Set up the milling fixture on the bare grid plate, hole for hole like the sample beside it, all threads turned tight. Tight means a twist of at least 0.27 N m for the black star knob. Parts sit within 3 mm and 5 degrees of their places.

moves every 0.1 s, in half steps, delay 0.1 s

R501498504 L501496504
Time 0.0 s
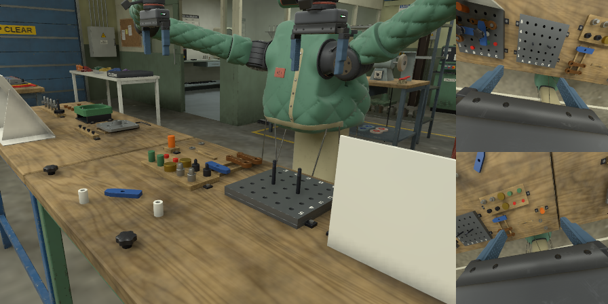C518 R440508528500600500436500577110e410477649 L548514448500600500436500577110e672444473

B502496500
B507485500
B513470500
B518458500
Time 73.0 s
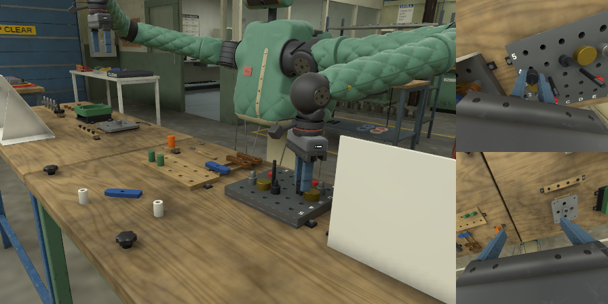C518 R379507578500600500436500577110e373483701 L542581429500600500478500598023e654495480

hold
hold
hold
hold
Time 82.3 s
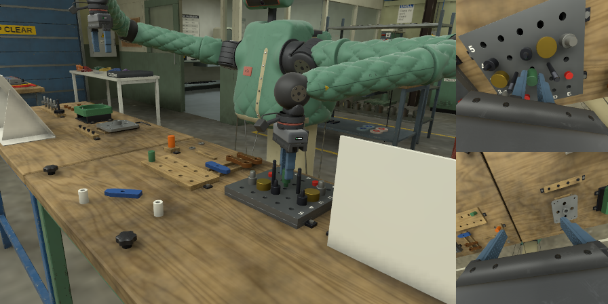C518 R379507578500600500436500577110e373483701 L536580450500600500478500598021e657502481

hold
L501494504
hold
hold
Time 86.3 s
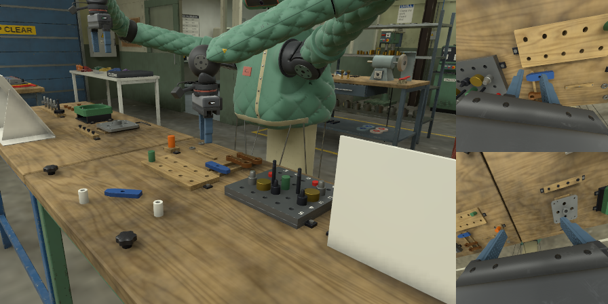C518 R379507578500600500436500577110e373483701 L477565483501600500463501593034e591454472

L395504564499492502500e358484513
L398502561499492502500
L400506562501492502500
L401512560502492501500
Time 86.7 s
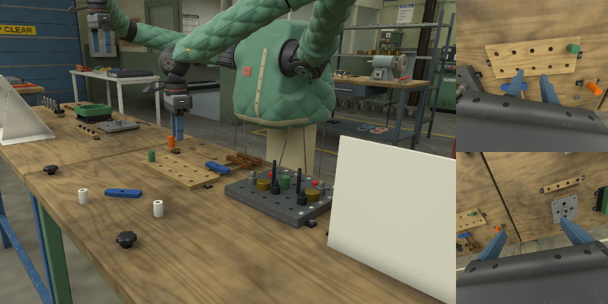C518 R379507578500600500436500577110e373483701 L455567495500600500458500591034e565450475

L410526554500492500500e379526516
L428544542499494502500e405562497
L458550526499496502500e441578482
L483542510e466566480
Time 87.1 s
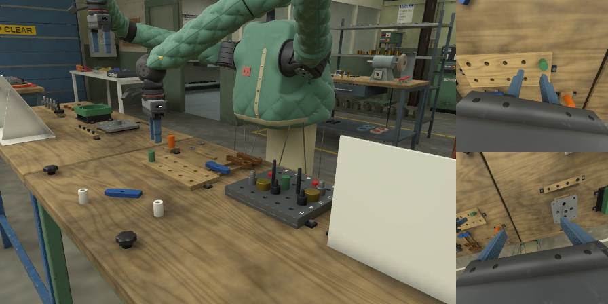C518 R378508579500600500436500577110e373483701 L439575504501600500454501589034e547458475

L498522501e480540488
L504508501
hold
hold
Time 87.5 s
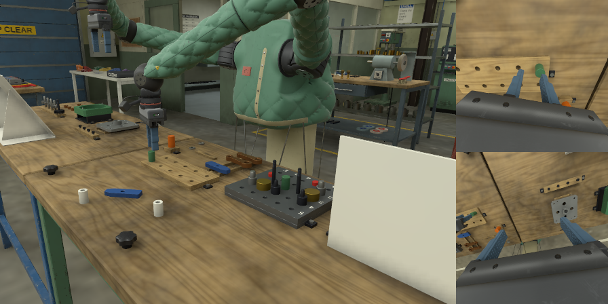C518 R379507579500600500436500577110e373483701 L439578504500600500454500589034e546461474

hold
hold
hold
L505498495
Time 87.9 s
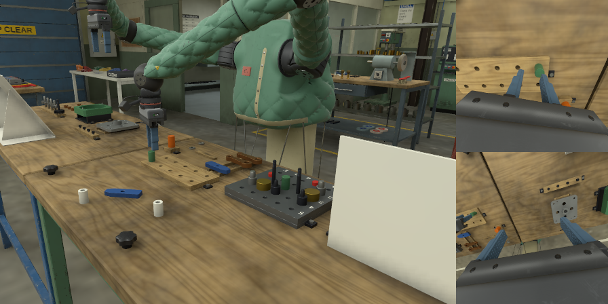C518 R378507579500600500436500577110e373483701 L438578504500600500454500589034e546461474

L505498495
hold
hold
hold
B500494500
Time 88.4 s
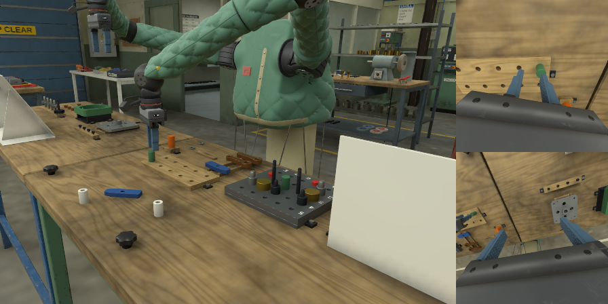C518 R379507579500600500436500577110e373483701 L439579503500600500454500589034e546462474

B500486500
B500484501
B500491500
hold
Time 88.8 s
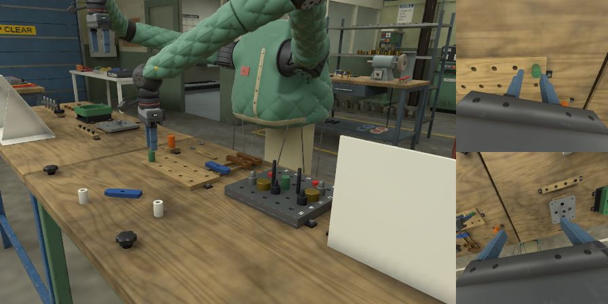C518 R376507582500600500436500577110e370483705 L436579507500600500453500589034e543462477

hold
hold
hold
hold
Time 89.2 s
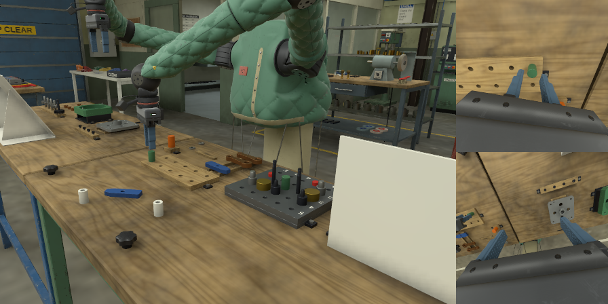C518 R376507582500600500436500577110e370483705 L436579506500600500454500589034e543462477

hold
hold
hold
hold
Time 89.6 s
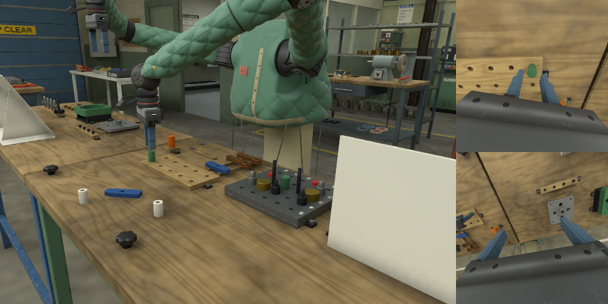C518 R375507583500600500436500577110e370483705 L435579507500600500454500589034e543462477

hold
L504506501
L501516502
L501528502
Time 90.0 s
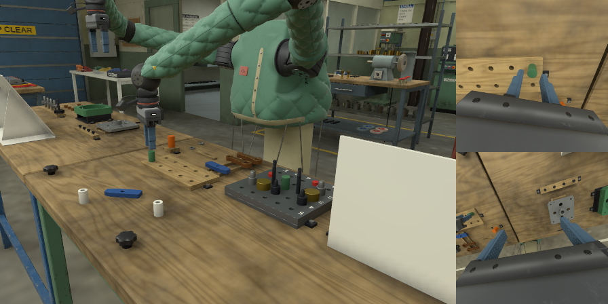C518 R376507582500600500436500577110e370483705 L436580507500600500454500589034e542462477

L501534502e479538492
L502530501
L502520501501500502495
L502508501
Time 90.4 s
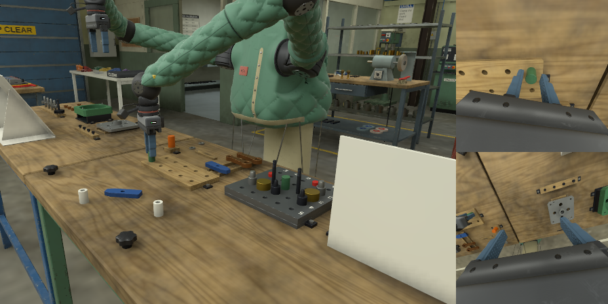C518 R375507582500600500436500577110e370483705 L435586507500600500454500589034e541466476

L504504501500500500500
hold
hold
R502498501
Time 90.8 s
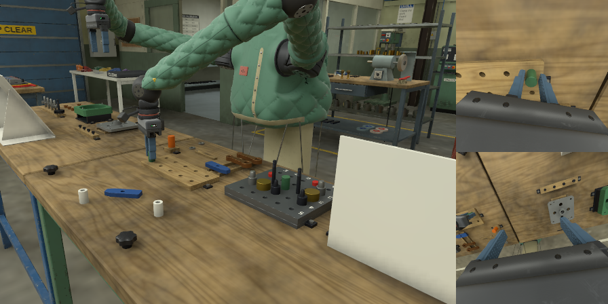C518 R376507582500600500436500577110e370483705 L435587507500600500454500589029e540467476

L502498499500500500471
hold
hold
hold
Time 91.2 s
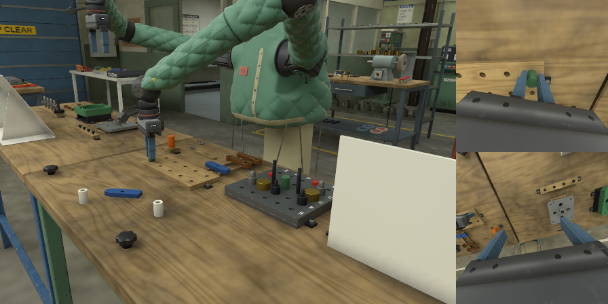C518 R375507582500600500436500577110e370483705 L435587507500600500454500589021e540467476

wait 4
L503496503
hold
hold
L503480503
L506462502e505502497
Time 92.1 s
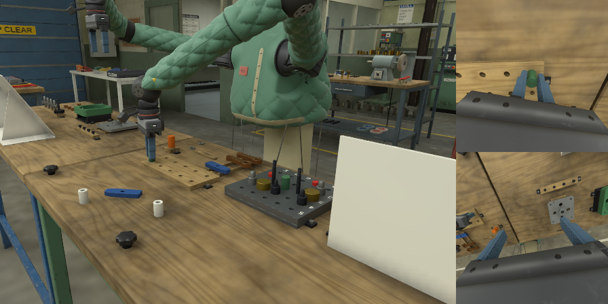C518 R375507582500600500436500577110e370483705 L435587507500600500454500589021e541466476

L520438495
L542424485
L571430468
L595450456
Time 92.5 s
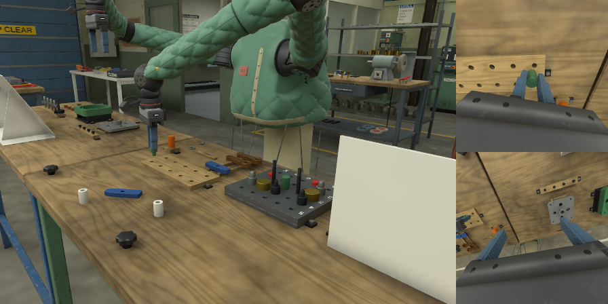C518 R375507583500600500436500577110e370483705 L440575506500600500454500589021e553461475

L609474449e611512475
L610488447e610522476
L612498446e611522483
L612498448e600494499
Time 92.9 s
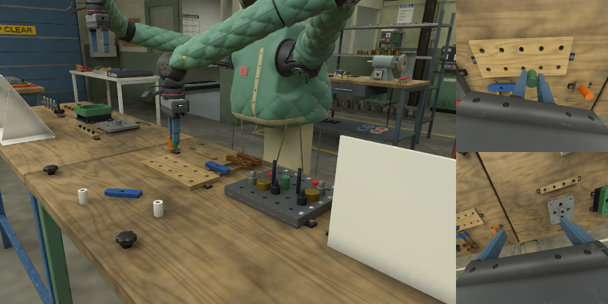C518 R376507582500600500436500577110e370483705 L462570496499600500454499589021e579462472

L616500449e603496503
L613498450e608514501
L613500450e616540499
L611500450
